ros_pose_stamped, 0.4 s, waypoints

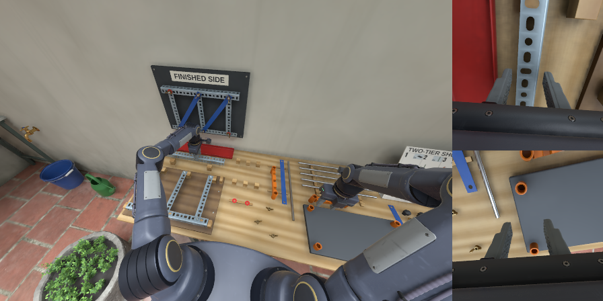R 401 -348 960, 0 0 -100, -10 -99 0, 44. L 653 327 845, 0 0 -100, -100 0 0, 44. Base. Camera 52 16 1593, 67 14 -73, 20 -98 0
right_pose: {position: {x: 0.4011, y: -0.3483, z: 0.9601}, orientation: {x: -0.999, y: 0.050, z: 0.000, w: 0.000}}
right_gripper: {position: 0.0442}
left_pose: {position: {x: 0.6527, y: 0.3271, z: 0.8449}, orientation: {x: 0.707, y: -0.707, z: 0.002, w: 0.001}}
left_gripper: {position: 0.0436}
base: {forward: 0.0000, left: 0.0000, turn_left: 0.000}

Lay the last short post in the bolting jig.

right_pose: {position: {x: 0.4009, y: -0.3482, z: 0.9602}, orientation: {x: -0.999, y: 0.043, z: 0.000, w: 0.003}}
left_pose: {position: {x: 0.6530, y: 0.3272, z: 0.8375}, orientation: {x: 0.707, y: -0.707, z: 0.001, w: 0.001}}
left_gripper: {position: 0.0036}
base: {forward: -0.0001, left: 0.0003, turn_left: 0.000}
